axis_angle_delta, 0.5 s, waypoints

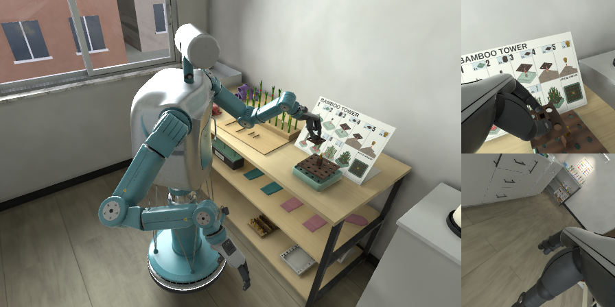R 324 -502 58, -1 -1 -100, 82 -58 0, 96, tips 15 -12 123, 21 106 124, 4 106 125. L 620 143 204, 39 -36 -85, -68 -73 0, 6, tips 16 -31 124, 16 -60 125, 7 -45 63. Base. Camera 372 -1024 879, -10 81 -57, 99 14 2

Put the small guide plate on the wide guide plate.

right position: 0.0 0.0 0.0; rotation: 0.83 -0.50 0.26 0.1; thumb: 0.0 0.0 0.0; index: 0.0 0.0 0.0
left position: 3.0 -3.6 -2.5; rotation: 0.06 0.19 0.98 3.2; gripper: 0.0; thumb: 0.1 -1.3 -0.4; index: 0.2 1.2 -0.4; middle: 0.0 0.0 0.0
